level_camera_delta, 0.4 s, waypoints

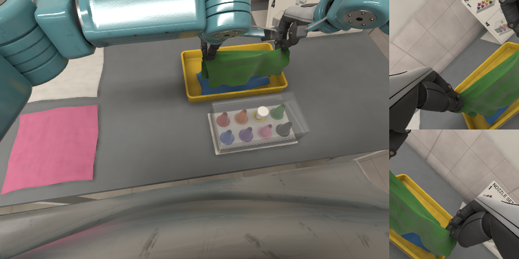R 227 358 394, 0 100 3, -14 -3 99, 0, tips 11 51 120, 22 51 124, 4 62 124. L 40 357 369, -1 100 3, 14 3 -99, 0, tips 11 -46 125, 21 -44 123, 3 -57 126. Base. Head -9 66. Camera 546, 0 91 41, 100 0 0

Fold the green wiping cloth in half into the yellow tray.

R511500502500500500500t507519490i498486493m501492497 L510500502500500500500t507466483i497518490m502515493 B500500500 E500500
